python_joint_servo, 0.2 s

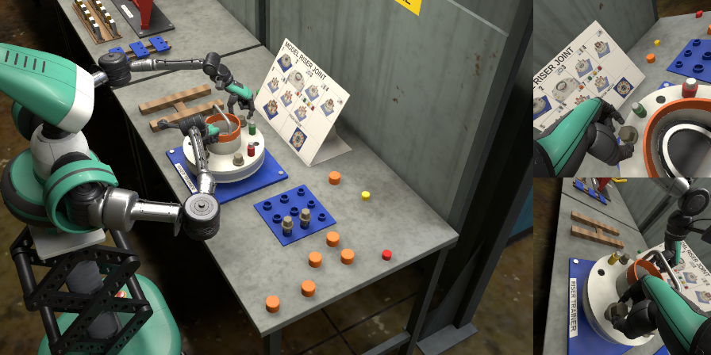R joints 89 39 -80 115 70 -63 27, 457 17 981, 1 0 -100, 63 78 0, 11, tips 16 28 124, 16 64 125, 6 45 63, -10 43 56, -22 42 51. L joints 91 34 -78 71 78 -64 19, 651 128 974, -12 -6 -99, -93 34 9, 23, tips 15 -21 124, 15 -73 126, 6 -43 74, -10 -40 67, -22 -39 60. Torso joints 250. Base. Camera -23 -1310 2220, 34 63 -70, 88 -48 -1
right.servo_j([1.552, 0.675, -1.405, 2.003, 1.213, -1.104, 0.474])
right.gripper.move(0.011)
right.move_thumb(0.016, 0.028, 0.124)
right.move_index(0.016, 0.064, 0.125)
right.move_middle(0.006, 0.045, 0.063)
right.move_ring(-0.010, 0.043, 0.056)
right.move_little(-0.022, 0.042, 0.051)
left.servo_j([1.580, 0.596, -1.369, 1.247, 1.363, -1.117, 0.335])
left.gripper.move(0.023)
left.move_thumb(0.015, -0.021, 0.124)
left.move_index(0.015, -0.073, 0.126)
left.move_middle(0.006, -0.043, 0.074)
left.move_ring(-0.010, -0.040, 0.067)
left.move_little(-0.022, -0.039, 0.060)
torso.move(0.250)
base.move(0.000, 0.000, 0.000)

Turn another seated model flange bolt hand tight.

right.servo_j([1.544, 0.675, -1.410, 2.005, 1.200, -1.098, 0.479])
right.gripper.move(0.000)
right.move_thumb(0.018, 0.044, 0.120)
right.move_index(0.018, 0.048, 0.120)
right.move_ring(-0.011, 0.043, 0.056)
right.move_little(-0.021, 0.041, 0.051)
left.servo_j([1.571, 0.599, -1.370, 1.253, 1.357, -1.110, 0.340])
left.move_thumb(0.015, -0.020, 0.125)
left.move_ring(-0.010, -0.041, 0.067)
left.move_little(-0.021, -0.039, 0.060)
